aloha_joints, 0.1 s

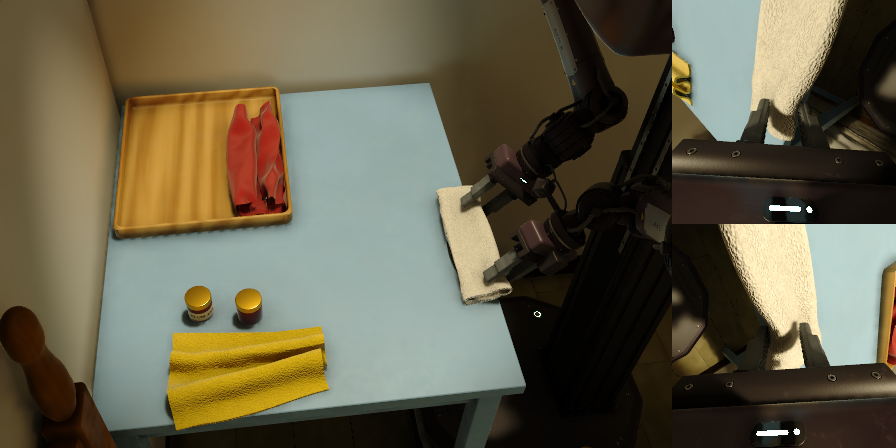R joints -2 24 -104 78 71 -39 -32, 183 -82 26, 66 0 -75, 74 -17 65, 34. L joints -1 23 -105 78 71 -40 -31, 183 79 25, 66 0 -75, -74 -17 -65, 32. Torso joints 945. Base. Camera 547 810 1039, -8 -65 -75, -99 12 0
[-0.024, 0.409, -1.829, 1.358, 1.237, -0.692, -0.550, 0.29, -0.033, 0.417, -1.817, 1.364, 1.239, -0.681, -0.559, 0.31, 0.945, 0.000, 0.000, 0.000]

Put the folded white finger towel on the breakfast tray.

[-0.022, 0.411, -1.829, 1.362, 1.237, -0.692, -0.551, 0.26, -0.033, 0.417, -1.816, 1.364, 1.235, -0.683, -0.557, 0.28, 0.945, 0.000, 0.000, 0.000]
